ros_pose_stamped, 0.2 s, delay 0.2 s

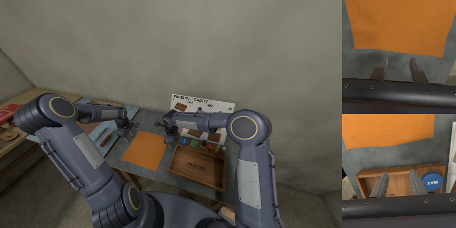R 417 123 109, 0 -1 -100, 100 -8 0, 41. L 404 414 82, 0 0 -100, -100 1 0, 43. Base. Camera 52 24 724, 70 20 -69, 27 -96 0
right_pose: {position: {x: 0.4167, y: 0.1232, z: 0.1085}, orientation: {x: 0.734, y: 0.680, z: -0.004, w: 0.001}}
right_gripper: {position: 0.0412}
left_pose: {position: {x: 0.4044, y: 0.4145, z: 0.0815}, orientation: {x: 0.704, y: -0.710, z: -0.001, w: 0.002}}
left_gripper: {position: 0.0433}
base: {forward: 0.0000, left: 0.0000, turn_left: 0.000}

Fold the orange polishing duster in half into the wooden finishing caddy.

right_pose: {position: {x: 0.4024, y: 0.1863, z: 0.0841}, orientation: {x: 0.712, y: 0.702, z: 0.000, w: -0.002}}
right_gripper: {position: 0.0442}
left_pose: {position: {x: 0.4045, y: 0.4143, z: 0.0816}, orientation: {x: 0.704, y: -0.710, z: -0.001, w: 0.002}}
base: {forward: -0.0002, left: 0.0002, turn_left: 0.000}
